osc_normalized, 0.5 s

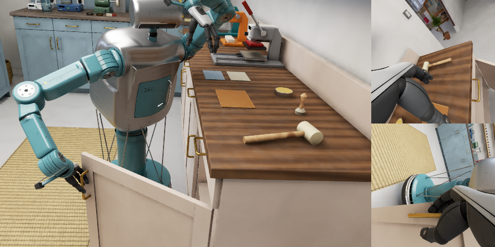R 286 -459 198, 25 38 -89, -83 55 0, 35, tips 14 22 124, 22 72 126, 4 72 126. L 471 -47 718, 0 0 -100, -100 0 0, 96, tips 15 12 123, 21 -106 124, 4 -106 125. Camera 1200 -938 965, -59 68 -44, 73 68 6

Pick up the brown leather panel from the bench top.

[-0.022, -0.169, 0.476, -0.038, -0.058, -0.170, 0.31, 0.000, 0.000, 0.000, -0.001, -0.008, 0.001, 0.000, 0.000, 0.000, 0.100, 0.392, 0.083, -0.006, -0.101, -0.001, -1.00, 0.000, 0.000, 0.000, 0.000, 0.000, 0.000, 0.000, 0.000, 0.000]
